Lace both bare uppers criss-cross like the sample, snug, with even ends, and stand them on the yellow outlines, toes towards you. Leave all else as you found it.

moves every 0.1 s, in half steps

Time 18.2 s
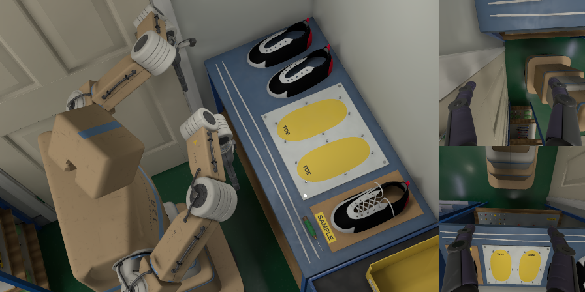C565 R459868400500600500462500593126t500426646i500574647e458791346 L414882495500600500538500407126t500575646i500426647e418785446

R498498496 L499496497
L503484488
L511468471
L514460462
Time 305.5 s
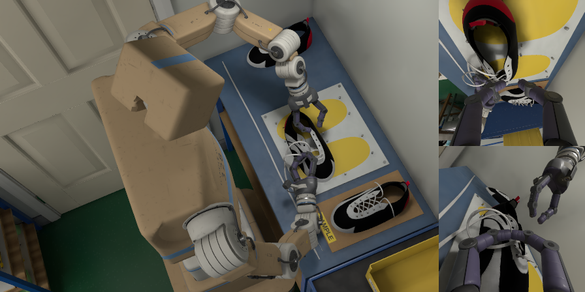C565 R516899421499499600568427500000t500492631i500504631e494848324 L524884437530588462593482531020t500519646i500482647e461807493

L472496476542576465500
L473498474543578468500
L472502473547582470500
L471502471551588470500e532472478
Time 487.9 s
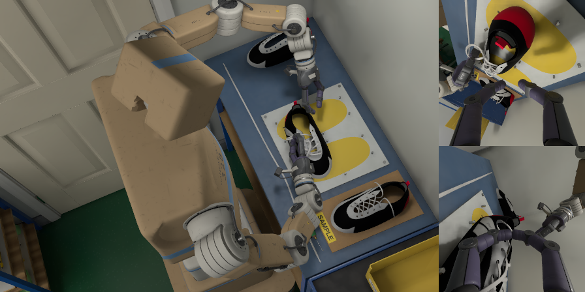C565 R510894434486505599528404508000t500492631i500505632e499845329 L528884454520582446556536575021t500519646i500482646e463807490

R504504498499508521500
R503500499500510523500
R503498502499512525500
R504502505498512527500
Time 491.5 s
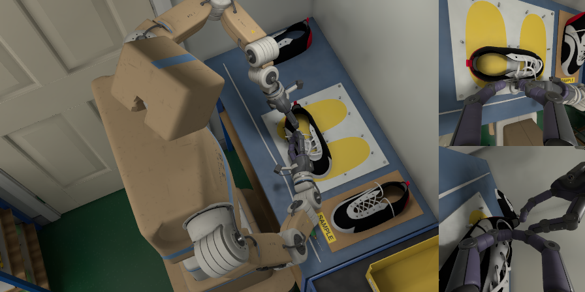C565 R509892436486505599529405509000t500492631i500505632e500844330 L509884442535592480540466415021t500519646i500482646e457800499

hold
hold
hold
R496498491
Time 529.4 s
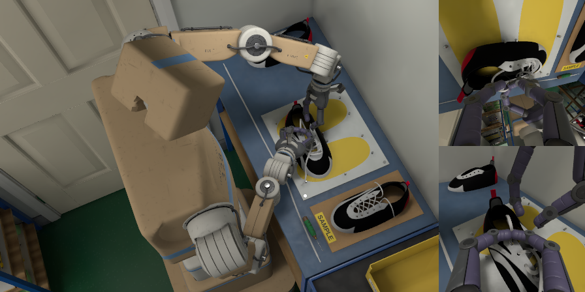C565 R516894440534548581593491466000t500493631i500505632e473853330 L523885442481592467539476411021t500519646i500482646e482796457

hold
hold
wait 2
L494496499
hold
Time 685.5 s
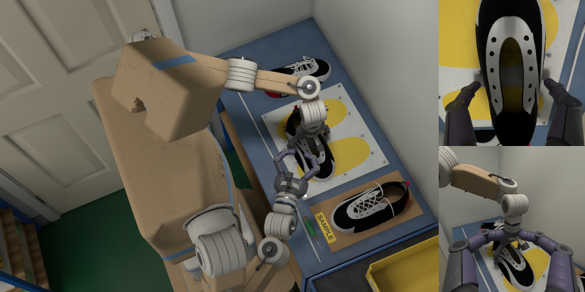C565 R513852403528508596596499472024t500480630i500520631e462850289 L521907435497600507407500462114t500566646i500435647e471824450

L496496500e527460491
Le524462487
Le520466482
Le517470480
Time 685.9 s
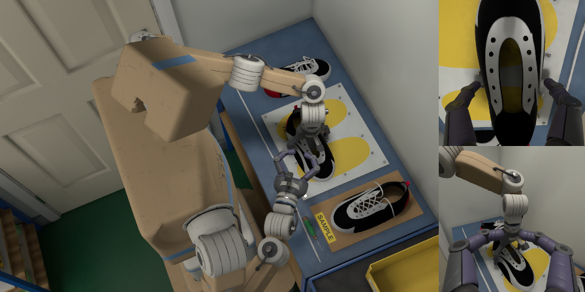C565 R513852403528508596596499472024t500480630i500520631e462850289 L521907435497600507407500462114t500566646i500435647e476817448

L496492502
L495488501
L495472501
L496446500
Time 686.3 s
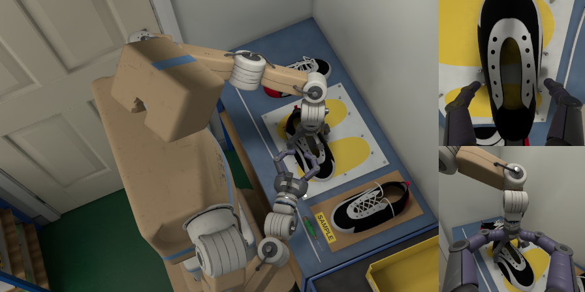C565 R513852403528508596596499472024t500480630i500520631e462850289 L521903435497600507407500462114t500566646i500435647e477815448

L501428498e514462523
L500428500e522440521
L495430501e523430524
L491436504501500503500e519432523
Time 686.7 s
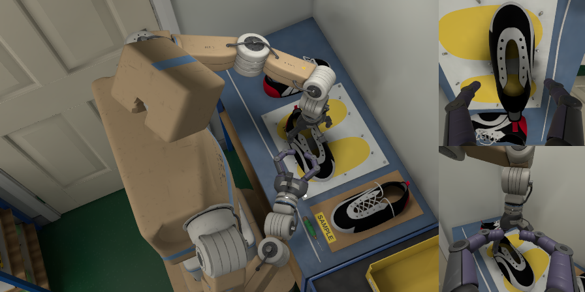C565 R513852403528508596596499472024t500480630i500520631e462850289 L522889435498600507407501462114t500566646i500435647e480805454

L493448503e512446515
L495462501e507462507
L495478501e503482502
Le504492498
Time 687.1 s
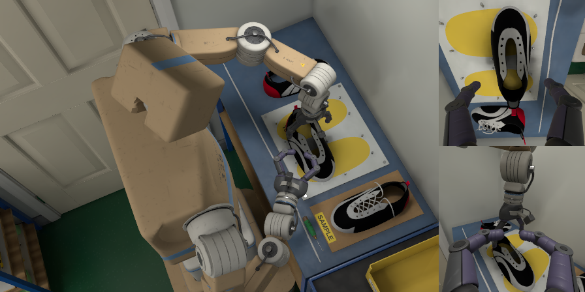C565 R513852403528508596596499472024t500480630i500520631e462850289 L521883435497600507407500462114t500566646i500435647e482797457

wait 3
Lt500501500i500499500
Lt500504500i500496500
Lt500507500i500493500
Lt500507500i500493500
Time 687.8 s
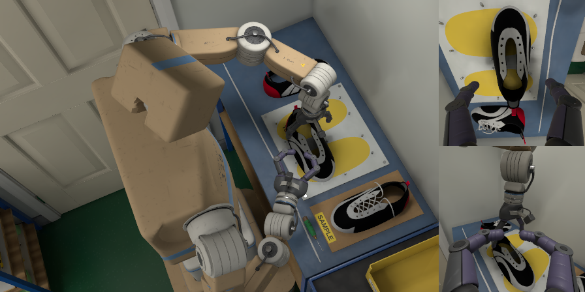C565 R513852403528509596596499472024t500480630i500520631e462850289 L521883436497600507407500462123t500570646i500431647e482797457

Li500495500
hold
hold
hold
R507532481502502501500 L487506520498526487500t500495500i500506500
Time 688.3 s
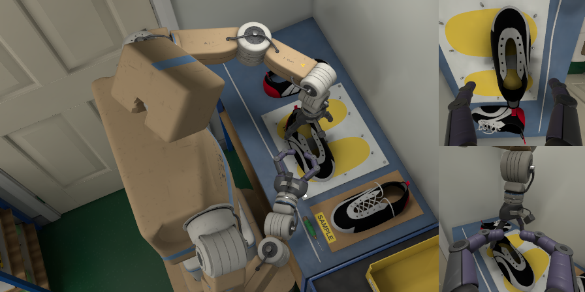C565 R513853403528508596596499472024t500480630i500520631e462850289 L521883436498600507407500464126t500574646i500426646e482797457

R516566463502504501500 L478516540497554475500t500487500i500512500e464504612
R514562466503504499500 L462524554496576467500i500512500e443504639
R506530483 L447528559500588465500t500490500i500511500e420514639
R500508496500502500500 L430530560505596468500t500493500i500511500e404520631
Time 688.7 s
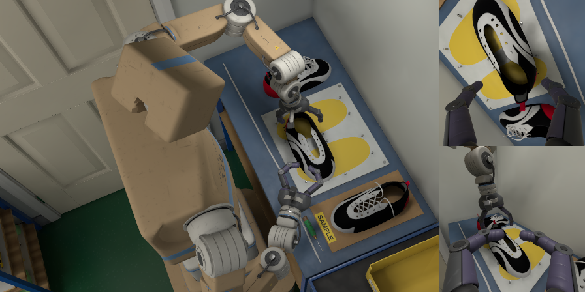C565 R516863397530507595595500470024t500480630i500520631e461849286 L514888447523597501404523518103t500560646i500441647e472799483

L422526555511594474500t500495500i500511500e398516609
L409522550518592483500t500495500i500511500e405504587
L400516544521590492500t500494500i500511498
R499498497 L396512540524590503500t500493500i500512494
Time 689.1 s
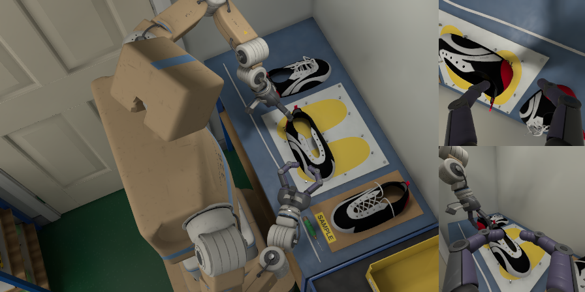C565 R516863397530507595595500470024t500480630i500520631e461849286 L499893456532595495432527569085t500554646i500452646e453800502

L393510540528592512500t500492500i500512489
L398506541531590519500t500492499i500513486
L407504541529588525500t500492495i500511489
L418504546531590530500t500492492i500510494e512474500
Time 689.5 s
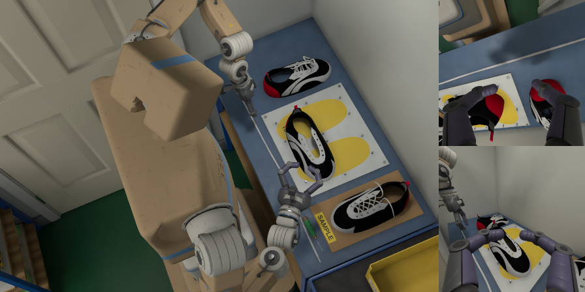C565 R516863397530507595595500470024t500480630i500520631e461849286 L477895466519598498487505599058t500544645i500469632e444796508

L431504552531590533500t500492489i500509498e526478492
L444508557530590535500t500489488i500512499
L454512563531590538500t500490492i500505500
L467518573531592542500t500492496i500505500
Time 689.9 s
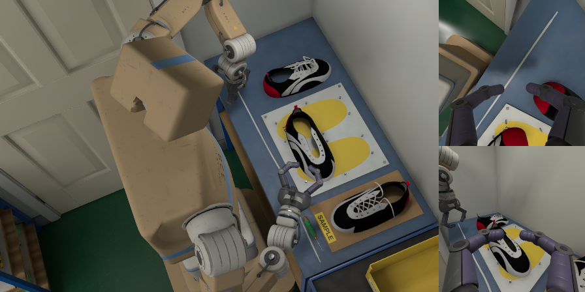C565 R516863397530507595595500469024t500480630i500520631e461849286 L464897480497599517557488581033t500530631i500480630e449793506

L475524583533598550500t500494499i500503500
L484522572526584546500t500495499
L489514552519560535500t500494499
L495506527510532518500t500494500
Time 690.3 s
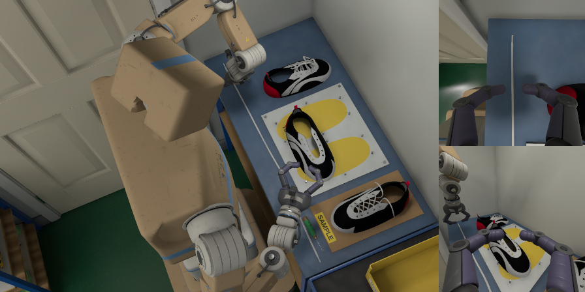C565 R516863397530507595595500469024t500480630i500520631e461849286 L461902494484591537591500541023t500523630i500483630e458796499

hold
Lt500496500
R498498499 Lt500501500i500501500
Lt500499498i500505498
Lt500501500i500500501
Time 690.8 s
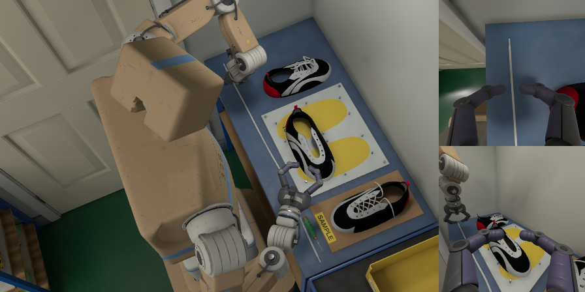C565 R516863397530507595595500470024t500480630i500520631e461849286 L461902495484591539592500538019t500520630i500484630e459797498

Lt500496499i500504498
Lt500498501i500498501
hold
L499498497
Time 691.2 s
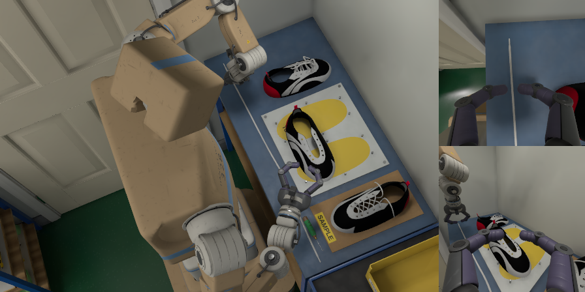C565 R516863397530507595595500470024t500480630i500520631e461849286 L461902495484591539592500538016t500517630i500485630e459797498

hold
hold
L499502497
L499524495503498499500e500528493
L499546495503496499500e499546486
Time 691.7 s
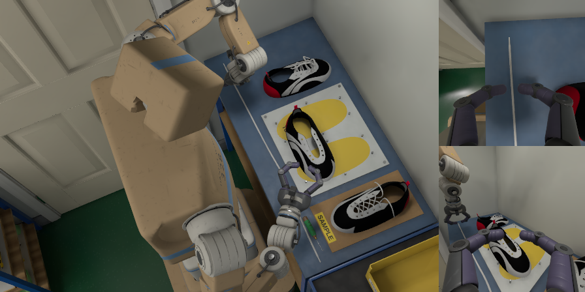C565 R516863397530507595595500470024t500480630i500520631e461849286 L461903494484591539592500539017t500517630i500484630e459799497

L499552495e498548485
L500542496501498498500e493540489
L499530497e490532494
L498518499e490522496
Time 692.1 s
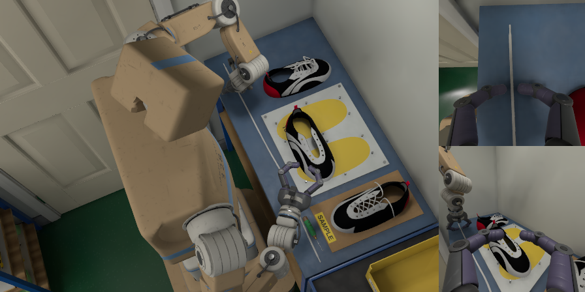C565 R516863397530507595595500470024t500480630i500520631e461849286 L461913493483590539591500541017t500517630i500484630e458808494

L498508499
hold
hold
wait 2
L498500499
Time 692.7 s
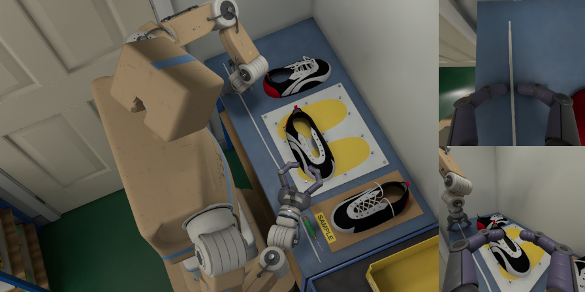C565 R516863397530507595595500470024t500480630i500520631e461849286 L461915493483590539591499541017t500517630i500484630e457809494

hold
L498500499
L498502499
hold
L498502499t500496501i500504501
hold
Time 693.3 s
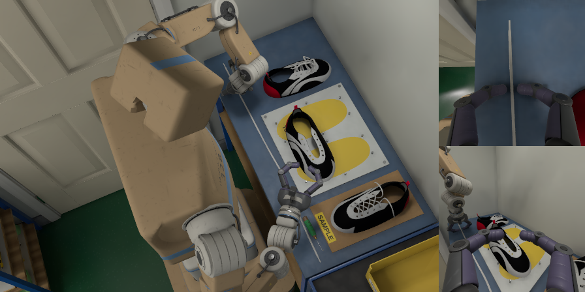C565 R516863397530507595595500470024t500480630i500520631e461849286 L461915493483590540591499540013t500515629i500485630e457810494

Lt500496501i500504501
L498500499t500497501i500504501
Li500504500
Lt500497500i500505500
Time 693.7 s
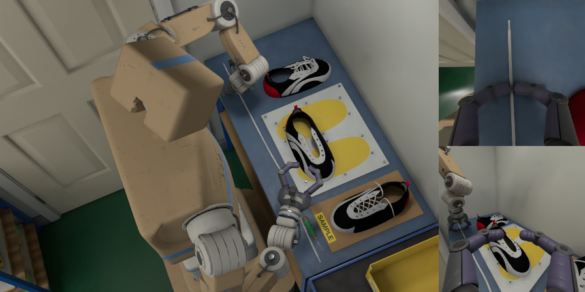C565 R516863397530507595595500470024t500480630i500520631e461849286 L461915493483590539591499540005t500511630i500490630e457809494

Lt500497500i500505500
Lt500497500i500504500
Lt500497501i500504501
Lt500497501
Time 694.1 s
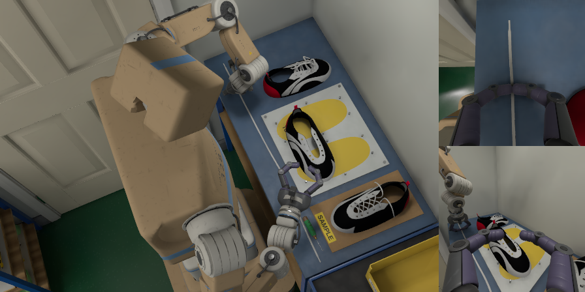C565 R516863397530507595595500470024t500480630i500520631e461849286 L461915493483590539591499540000t500508629i500494630e457810494

L497502501t500497501i500505501
L497502501t500496500i500505500
Lt500500499i500501500
L497502501t500498498i500505497
Lt500495497i500508495
Lt500494497i500509495
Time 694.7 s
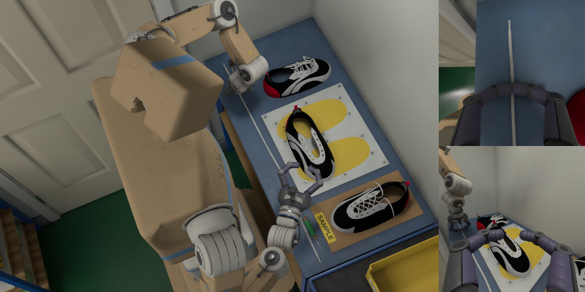C565 R516863397530507595595500470024t500480630i500520631e461849286 L461915493483590539591499540000t500508630i500495631e457809494

hold
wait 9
L496482502
L495466504
L495462504t500495497i500508495
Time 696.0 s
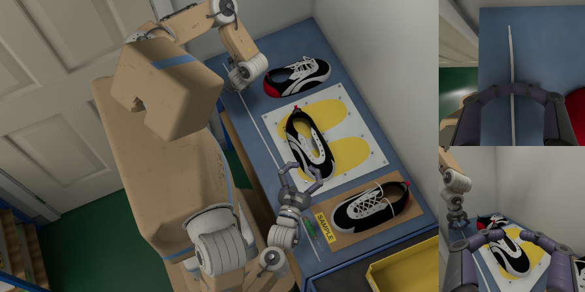C565 R516863397530507595595500470024t500480630i500520631e461849286 L461911494483590539591499540000t500507630i500495631e457807496

L496468502t500497498i500506497
L497480501i500505497
hold
L498496499
hold
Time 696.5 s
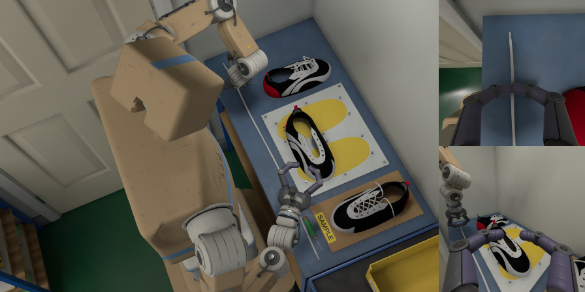C565 R516863397530507595595500470024t500480630i500520631e461849286 L461908494483590539591499541000t500507630i500495631e457805497

hold
L495470509503500502500
L490440520509500505500
L486416527513500506500i500506497e517438506
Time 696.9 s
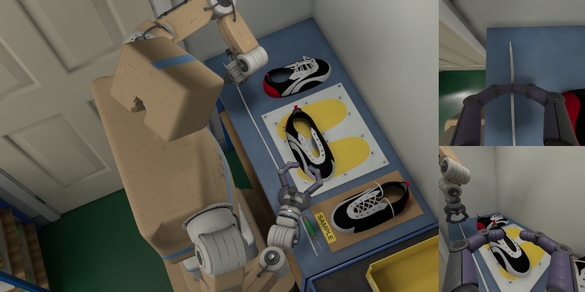C565 R516863397530507595595500470024t500480630i500520631e461849286 L460900497482589542591500540000t500507630i500495631e456801499

L485404528515500507500t500496497i500507496e530416497
L487398529516498508500t500495497i500508495e542400481
L487398529519498507500e540404473
L489400526519498507500t500494496i500509494e534408467
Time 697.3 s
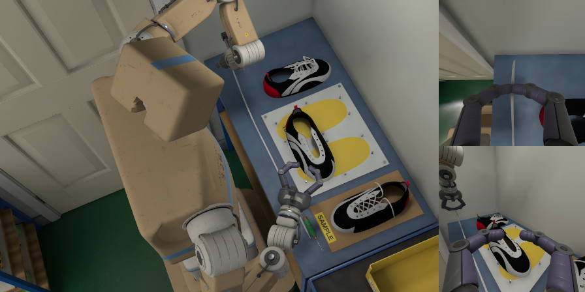C565 R516863397530507595595500469024t500480630i500520631e461849286 L457880504479582553591498541000t500507630i500495631e463783496

L496406518514500508500i500510494e519418472
L509426501497502505500e491426495
L525444482478504501500
L545466457455508496500
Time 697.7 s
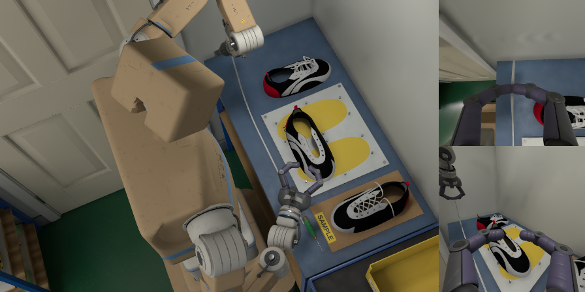C565 R516863397530507595595500470024t500480630i500520631e461849286 L459867503478584550592501539000t500507630i500495631e461766496

L558490439439512493500i500509494e425476553
L569500425426514490500t500495497i500508495e422508558
L572506420426514487500i500509494e438534549
L573504416429510485500t500494496i500510494e458550535
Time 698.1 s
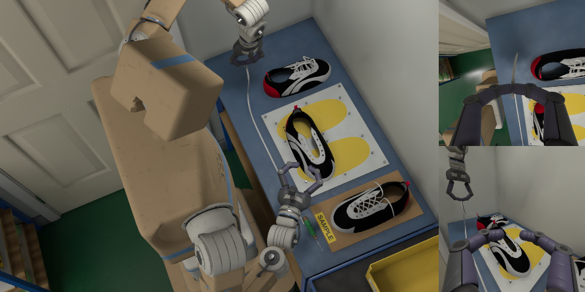C565 R516863397530507595595500470024t500480630i500520631e461849286 L475867486486599502596513525000t500507631i500495631e448766506

L568502415436506482500
L564500410443502482500
L562502407448498482500
L558504402459492479500
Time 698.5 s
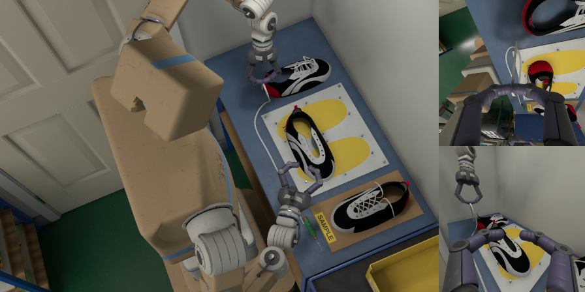C565 R516863397530507595595500470024t500480630i500520631e461849286 L488867466497593464597511520000t500507631i500495631e445775509

R498500499 L553506399467486477500
R496506510493500500500 L544504393476478474500
R497516524483500501500 L541502391482472468500
R494528541473500502500 L538500392488464462500e495548501
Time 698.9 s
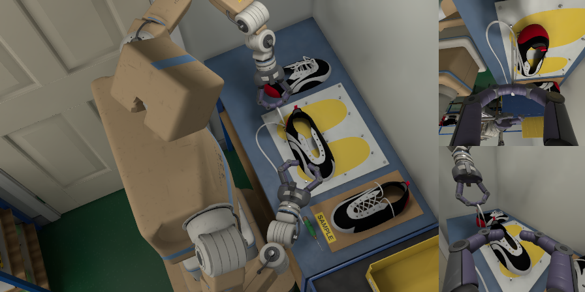C565 R516866400530515594595498470024t500480630i500520631e461850288 L498868444521585452594496534000t500507631i500495631e444784510

R494536552467502501500 L535498393487458459500e500558496
R494534548468502502500 L534492406479454457500e493572493
R494528536476500502500 L533488419471452459500e479594492
R495516520485500502500 L535486432463450461500e465616484
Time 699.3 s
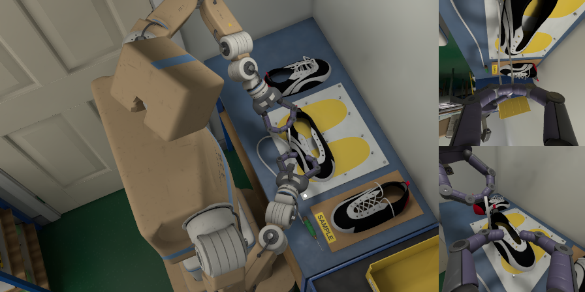C565 R515874410531533589595493470024t500480630i500520631e463853298 L507866426558566452575480563000t500507631i500495631e444797508

R499504506493500500500 L537484443457448467500e460630469
L540484454449446471500e463634449
L540488461446444477500e472634431
L528492477461458483500
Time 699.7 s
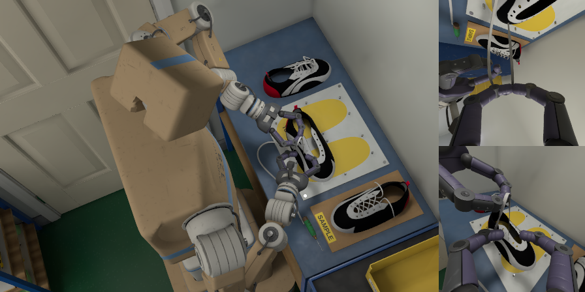C565 R515874410531535589595493470024t500480630i500520631e463853299 L516862417583539460545496589000t500507631i500495631e438822499

L513496489477476491500
L503498495i500509494
L499500497497496498500t500495497i500508495
Lt500497498i500505497
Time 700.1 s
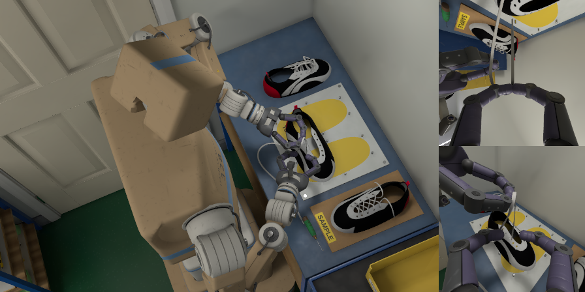C565 R515874410531535589595493470024t500480630i500520631e464853299 L517862416587534463539500592000t500507631i500495631e436829494

hold
hold
hold
hold
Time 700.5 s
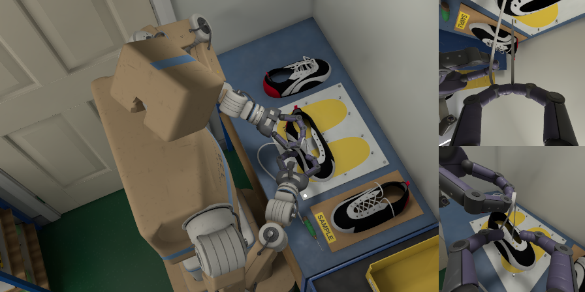C565 R515874410531535589595493470024t500480630i500520631e464853299 L517862416587534463539500592000t500508631i500495631e436830494

hold
hold
hold
hold
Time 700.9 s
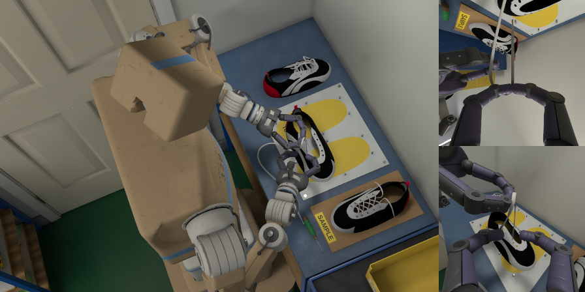C565 R515874410531535589595493470024t500480630i500520631e464853299 L517862416587534463539500592000t500508631i500495631e436830494

hold
hold
hold
hold
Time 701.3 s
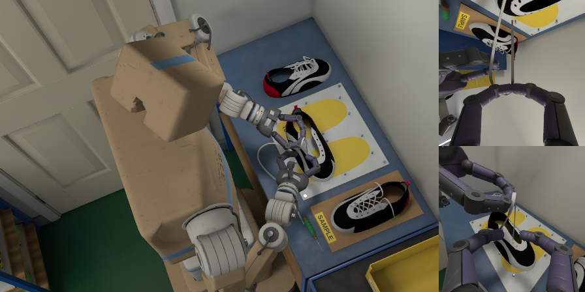C565 R515874410531535589595493470024t500480630i500520631e464853299 L517862416587534463539500592000t500508631i500495631e436830494

hold
hold
hold
hold
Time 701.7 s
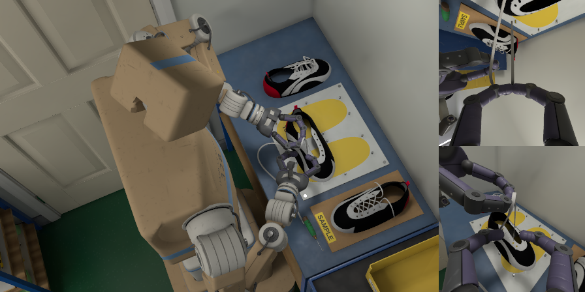C565 R515874410531535589595493470024t500480630i500520631e464853299 L517862416587534463539500592000t500508631i500495631e436830494

hold
hold
R508498514504500498500
R516498531505498496500
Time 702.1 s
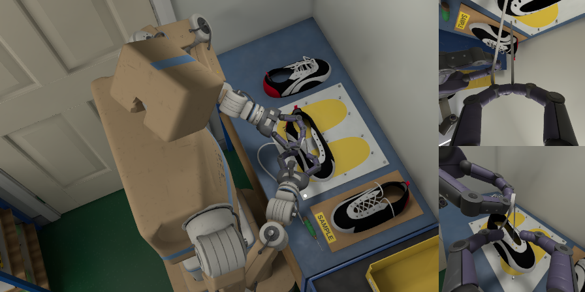C565 R516874412531533589595493470024t500480630i500520631e464854300 L517862416587534463539500592000t500508631i500495631e436830494

R516498538
R511498535 L498498499
R506498520
hold
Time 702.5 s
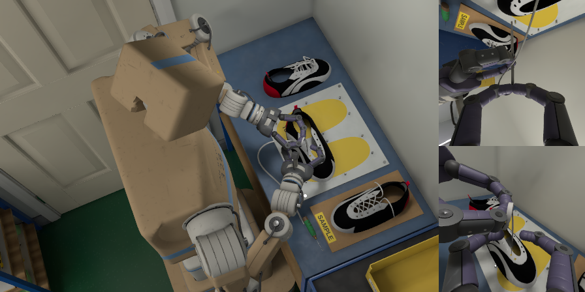C565 R519874418530533590595492471024t500480630i500520631e467855307 L517862416587534463539500592000t500508631i500495631e436830494

hold
Rt500505500i500495500
hold
Ri500495500
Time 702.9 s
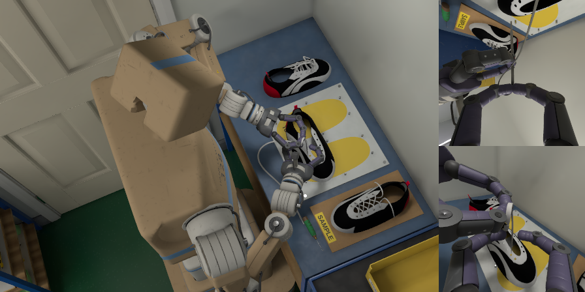C565 R519874418530533590595492471016t500484630i500516631e467855307 L517862416587534463539500592000t500508631i500495631e436830494

Rt500503500i500495500
Ri500495500
Rt500503500i500495500
Rt500503500i500495500
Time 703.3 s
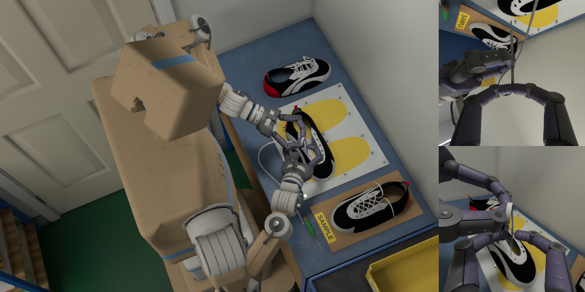C565 R519874418530533590595492471007t500487630i500511631e467855307 L517862416587534463539500592000t500508631i500495631e436830494

Rt500504500i500495500
Rt500504500i500495500
Rt500504500i500495500
Rt500504500i500495500
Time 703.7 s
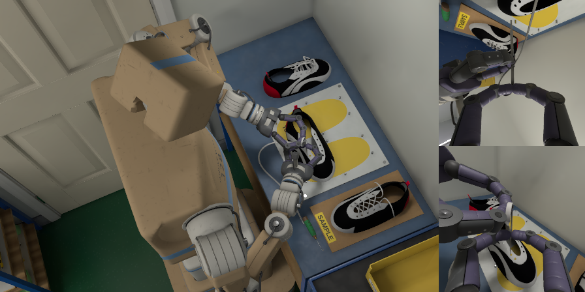C565 R519874418530533590595492471000t500491631i500506631e467855307 L517862416587534463539500592000t500508631i500495631e436830494

Rt500504500i500494500
Rt500505499i500494499
R498498499t500502498i500496497
Rt500505497i500492495
Rt500507495i500489493
Ri500489493
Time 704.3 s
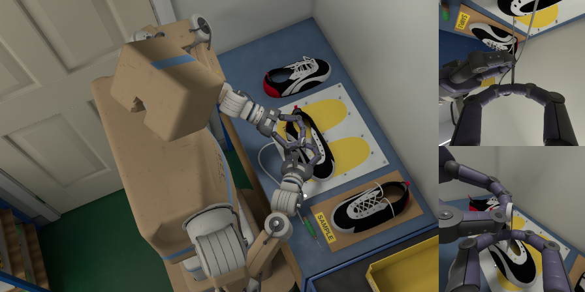C565 R518874418530533590595492471000t500492631i500505632e467855307 L517862416587534463539500592000t500508631i500495631e436830494

hold
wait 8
Lt500498498i500503497
Lt500504499i500495499
Lt500511499i500487499
